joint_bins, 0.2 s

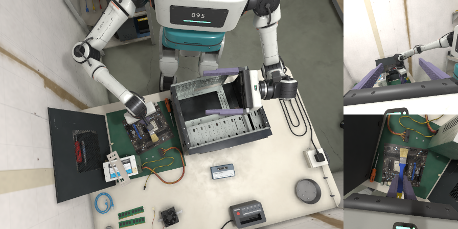R joints 67 40 -73 96 -107 93 20, 479 -199 832, 1 0 -100, 54 -84 0, 17. L joints 31 26 -3 117 -75 75 -33, 423 56 1152, 11 -99 -7, -99 -11 0, 128. Torso joints 345. Base. Camera 660 -39 1802, -22 -3 -97, -10 100 -1

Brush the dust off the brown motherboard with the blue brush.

120 147 132 140 125 113 121 0 128 128 127 129 127 128 129 255 128 128 128 128
